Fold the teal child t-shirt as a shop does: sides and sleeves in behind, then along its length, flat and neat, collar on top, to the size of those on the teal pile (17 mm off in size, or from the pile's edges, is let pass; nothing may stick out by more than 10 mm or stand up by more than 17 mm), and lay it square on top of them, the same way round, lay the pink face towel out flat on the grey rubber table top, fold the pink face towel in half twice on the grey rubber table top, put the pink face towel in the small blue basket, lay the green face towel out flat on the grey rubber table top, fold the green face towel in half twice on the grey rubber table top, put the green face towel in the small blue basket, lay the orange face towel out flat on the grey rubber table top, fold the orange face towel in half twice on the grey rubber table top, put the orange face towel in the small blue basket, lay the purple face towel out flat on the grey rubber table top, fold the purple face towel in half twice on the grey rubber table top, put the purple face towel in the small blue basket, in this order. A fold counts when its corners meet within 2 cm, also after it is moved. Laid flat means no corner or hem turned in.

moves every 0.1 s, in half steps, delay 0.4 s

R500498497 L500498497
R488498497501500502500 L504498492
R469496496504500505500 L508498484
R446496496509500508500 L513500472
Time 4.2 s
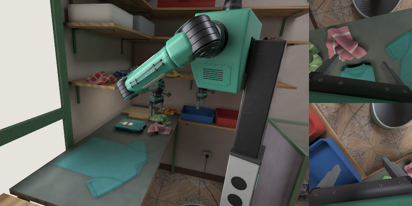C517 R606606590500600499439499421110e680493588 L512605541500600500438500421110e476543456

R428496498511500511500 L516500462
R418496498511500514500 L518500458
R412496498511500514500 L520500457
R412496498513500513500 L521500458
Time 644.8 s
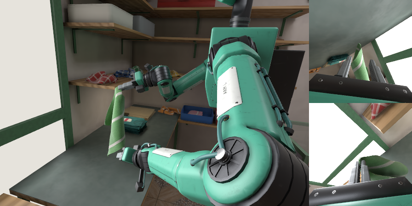C517 R465544453407534511531561573005e535564530 L477606408445547569419450470046e537536294

hold
hold
hold
hold
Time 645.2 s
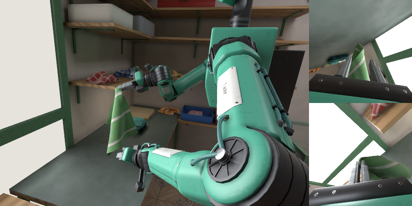C517 R465544453407534511530561573005e535564530 L477606408445547569419450470046e537536294

hold
hold
hold
hold
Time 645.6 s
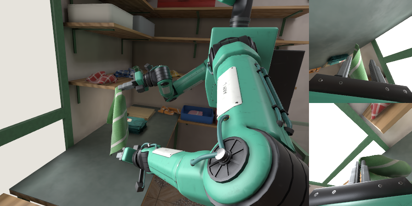C517 R465544453407534511530561573005e535564530 L477606408445547569419450470046e537536294

hold
hold
hold
hold
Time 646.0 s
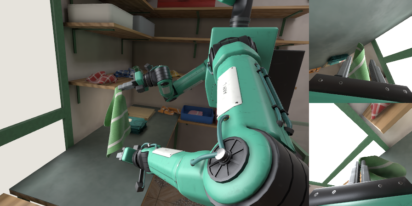C517 R465544453407534511530561573005e535564530 L477606408445547569419450470046e537536294

hold
hold
hold
hold
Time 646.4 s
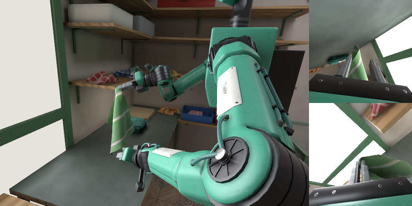C517 R465544453407534511530561573005e535564530 L477606408445547569419450470046e537536294

hold
hold
hold
hold
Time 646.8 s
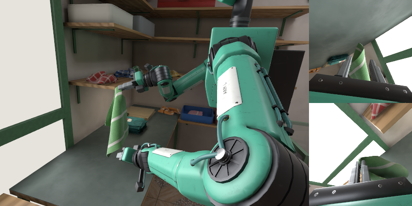C517 R465544453407534511530561573005e535564530 L477606408445547569419450470046e537536294

hold
hold
hold
hold
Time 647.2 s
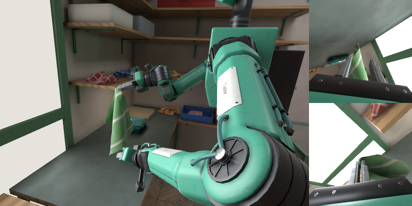C517 R465544453407534511530561573005e535564530 L477606408445547569419450470046e537536294

hold
hold
hold
hold
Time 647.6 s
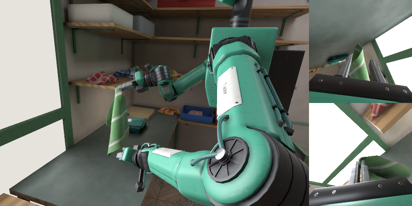C517 R465544453407534511531561573005e535564530 L477606408445547569419450470046e537536294

hold
hold
hold
hold
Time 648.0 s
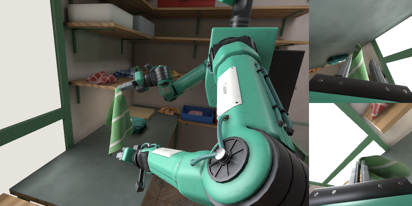C517 R465544453407534511530561573005e535564530 L477606408445547569419450470046e537536294

hold
hold
hold
hold
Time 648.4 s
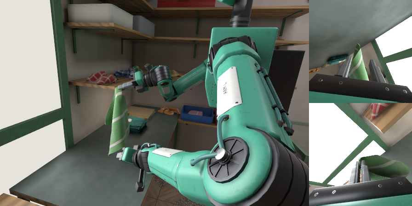C517 R465544453407534511531561573005e535564530 L477606408445547569419450470046e537536294

hold
hold
hold
hold
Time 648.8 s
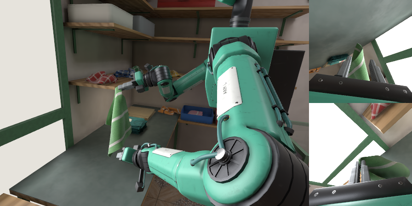C517 R465544453407534511530561573005e535564530 L477606408445547569419450470046e537536294

hold
hold
hold
hold
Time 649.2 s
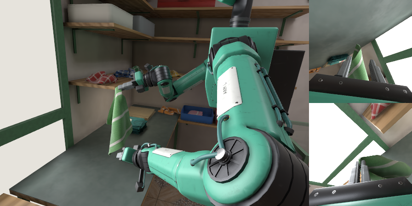C517 R465544453407534511531561573005e535564530 L477606408445547569419450470046e537536294

hold
hold
hold
hold
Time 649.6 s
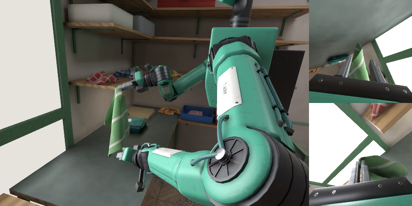C517 R465544453407534511530561573005e535564530 L477606408445547569419450470046e537536294

hold
hold
hold
hold
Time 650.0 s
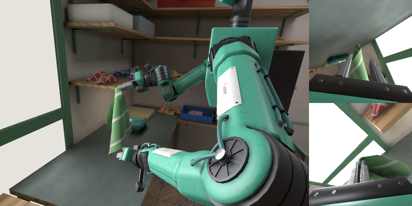C517 R465544453407534511531561573005e535564530 L477606408445547569419450470046e537536294

hold
hold
hold
hold
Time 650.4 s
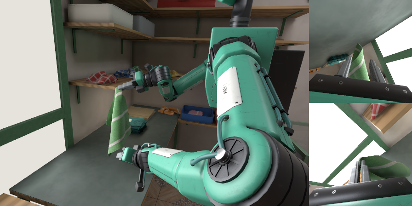C517 R465544453407534511530561573005e535564530 L477606408445547569419450470046e537536294

hold
hold
hold
hold
